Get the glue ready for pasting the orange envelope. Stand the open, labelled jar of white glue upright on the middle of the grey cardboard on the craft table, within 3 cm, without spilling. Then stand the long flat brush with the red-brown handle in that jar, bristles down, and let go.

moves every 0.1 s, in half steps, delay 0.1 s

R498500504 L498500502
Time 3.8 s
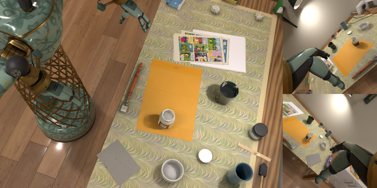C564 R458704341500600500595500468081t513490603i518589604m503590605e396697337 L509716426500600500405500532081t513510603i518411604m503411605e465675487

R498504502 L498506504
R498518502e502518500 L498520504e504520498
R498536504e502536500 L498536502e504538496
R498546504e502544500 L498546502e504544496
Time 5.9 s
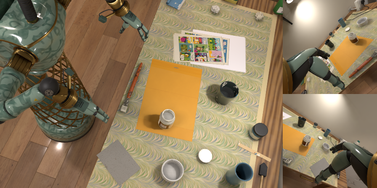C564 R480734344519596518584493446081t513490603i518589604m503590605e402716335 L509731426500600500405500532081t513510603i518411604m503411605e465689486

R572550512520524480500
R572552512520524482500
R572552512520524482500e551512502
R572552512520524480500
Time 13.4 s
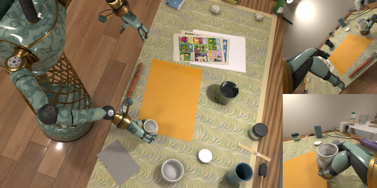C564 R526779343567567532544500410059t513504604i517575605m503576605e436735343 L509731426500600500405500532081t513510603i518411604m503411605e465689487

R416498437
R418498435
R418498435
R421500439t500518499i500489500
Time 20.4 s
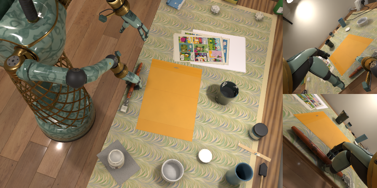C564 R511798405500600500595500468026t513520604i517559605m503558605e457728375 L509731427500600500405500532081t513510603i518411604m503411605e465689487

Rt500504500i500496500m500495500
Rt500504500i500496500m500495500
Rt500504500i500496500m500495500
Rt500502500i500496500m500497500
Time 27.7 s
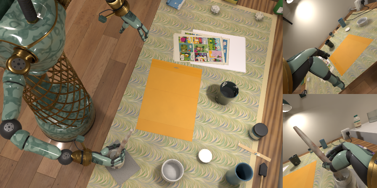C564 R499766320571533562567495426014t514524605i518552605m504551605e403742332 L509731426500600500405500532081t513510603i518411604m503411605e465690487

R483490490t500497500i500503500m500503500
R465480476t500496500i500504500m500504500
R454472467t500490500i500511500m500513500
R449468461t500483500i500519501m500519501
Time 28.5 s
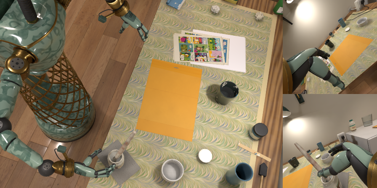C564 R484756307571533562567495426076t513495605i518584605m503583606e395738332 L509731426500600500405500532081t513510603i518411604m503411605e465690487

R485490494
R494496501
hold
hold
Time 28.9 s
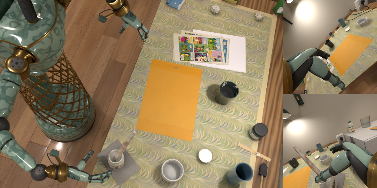C564 R481755305571533562567495426081t513490603i518589604m503589605e394738332 L509731426500600500405500532081t513510603i518411604m503411605e465690487

hold
hold
hold
hold
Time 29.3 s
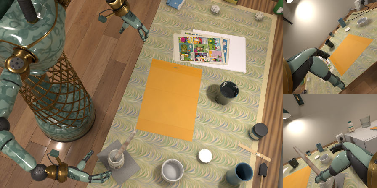C564 R481755305571533562567495426081t513490603i518589604m503590605e394738332 L509731426500600500405500532081t513510603i518411604m503411605e465690487

hold
hold
hold
hold
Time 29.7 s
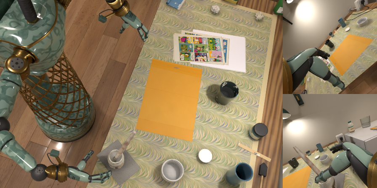C564 R481755305571533562567495426081t513490603i518589604m503590605e394738332 L509731426500600500405500532081t513510603i518411604m503411605e465690487

hold
hold
hold
hold
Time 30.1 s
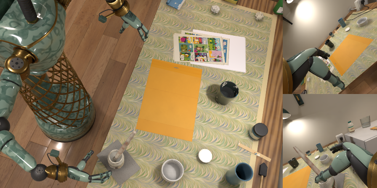C564 R481755305571533562567495426081t513490603i518589604m503590605e394738332 L509731426500600500405500532081t513510603i518411604m503411605e465690487

hold
hold
hold
hold
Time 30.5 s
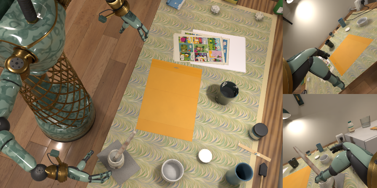C564 R481755305571533562567495426081t513490603i518589604m503590605e394738332 L509731426500600500405500532081t513510603i518411604m503411605e465690487

done
